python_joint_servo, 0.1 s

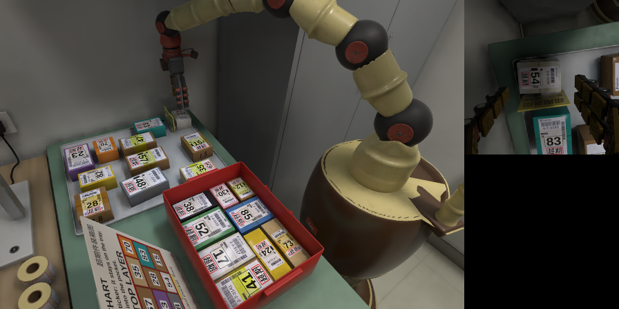R joints 50 44 14 56 -2 67 -54, 510 -587 131, -5 1 -100, -9 100 1, 94. Torso joints 156. Base. Camera 657 395 672, -28 -71 -65, -94 33 5
arm.servo_j([0.872, 0.775, 0.244, 0.983, -0.039, 1.170, -0.950])
arm.gripper.move(0.094)
torso.move(0.156)
base.move(0.000, 0.000, 0.000)

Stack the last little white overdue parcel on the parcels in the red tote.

arm.servo_j([0.872, 0.794, 0.257, 0.980, -0.047, 1.129, -0.952])
